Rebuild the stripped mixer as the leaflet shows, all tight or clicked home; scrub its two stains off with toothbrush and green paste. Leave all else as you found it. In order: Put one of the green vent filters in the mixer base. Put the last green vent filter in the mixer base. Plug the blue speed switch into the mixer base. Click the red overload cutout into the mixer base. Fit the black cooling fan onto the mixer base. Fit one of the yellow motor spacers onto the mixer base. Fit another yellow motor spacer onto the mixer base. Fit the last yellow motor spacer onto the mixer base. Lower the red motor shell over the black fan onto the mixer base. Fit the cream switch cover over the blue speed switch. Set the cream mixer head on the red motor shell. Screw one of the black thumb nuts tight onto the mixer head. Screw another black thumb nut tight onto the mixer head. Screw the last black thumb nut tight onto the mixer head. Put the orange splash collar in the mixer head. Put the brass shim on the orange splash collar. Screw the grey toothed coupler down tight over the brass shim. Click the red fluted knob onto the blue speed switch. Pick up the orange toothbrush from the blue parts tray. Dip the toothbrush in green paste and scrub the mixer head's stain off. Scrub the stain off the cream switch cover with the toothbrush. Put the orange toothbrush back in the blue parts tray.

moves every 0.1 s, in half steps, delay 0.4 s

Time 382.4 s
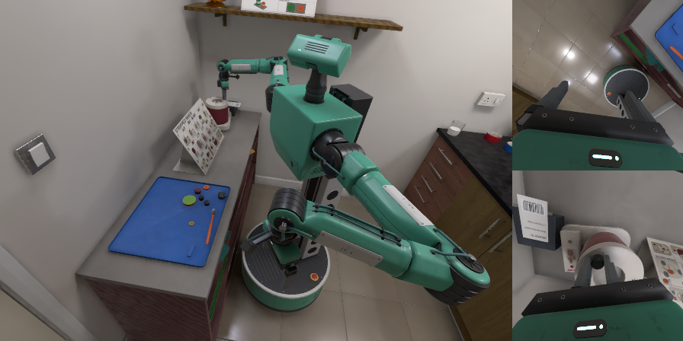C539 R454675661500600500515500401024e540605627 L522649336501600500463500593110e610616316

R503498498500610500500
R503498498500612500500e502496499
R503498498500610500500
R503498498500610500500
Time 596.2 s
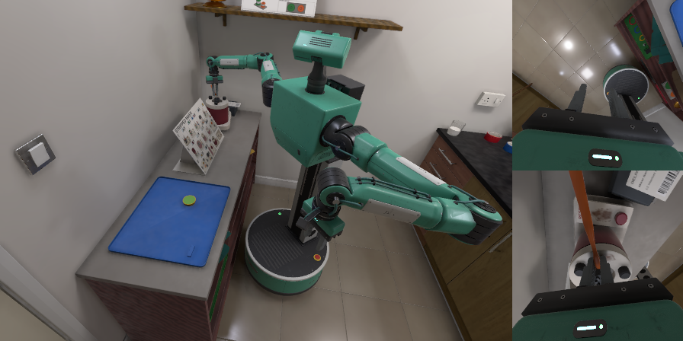C539 R438674669506598482595500531011e521606645 L551649356501600501448500585042e642612351

hold
R503502505
R502500513
R502500511
R504500495
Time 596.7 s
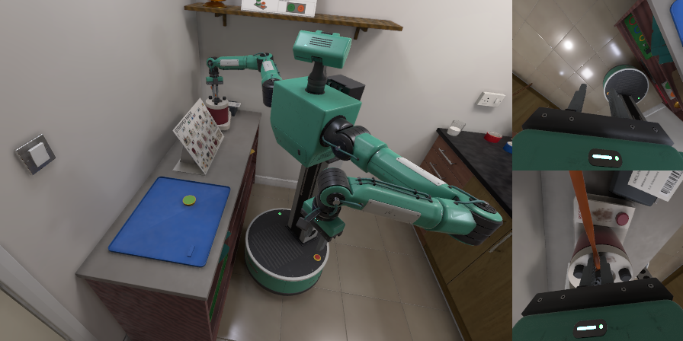C539 R438675669505598481595501532011e520607645 L551649355501600501448500585042e642612351

R504502485
R504502481
R499500488
R497500502
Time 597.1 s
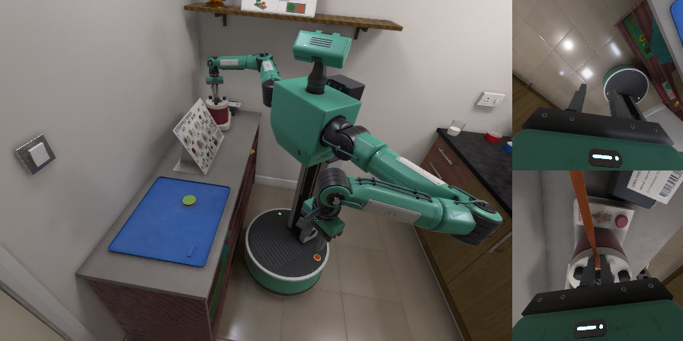C539 R438675670505598481595501532011e520607645 L551649356501600501448500585042e642612351

R497502514
R502502520
R505502514
R506500498
